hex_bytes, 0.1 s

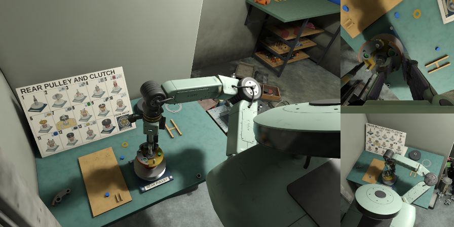R -22 713 547, 0 100 0, 8 0 100, 24. Base. Camera 1699, 5 71 71, 100 -7 0

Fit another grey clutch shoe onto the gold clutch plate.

801800805800800800B6A800800800
